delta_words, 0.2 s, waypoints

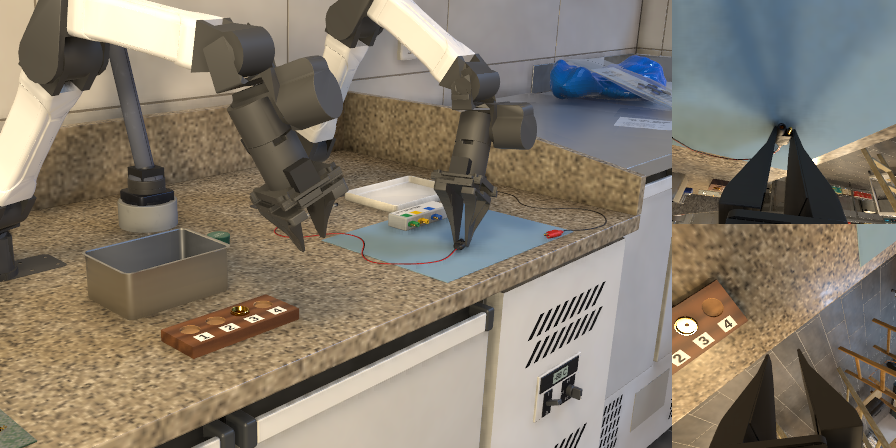R -27 316 962, 44 89 10, 78 -43 45, 29. L 213 414 1263, -19 89 -41, 89 -2 -46, 16. Camera 428, 1 30 95, 100 -2 0

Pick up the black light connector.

R right 20 away 20 L left 10 up 10 tipnear 1 ccw 3 tipleft 4 close 10
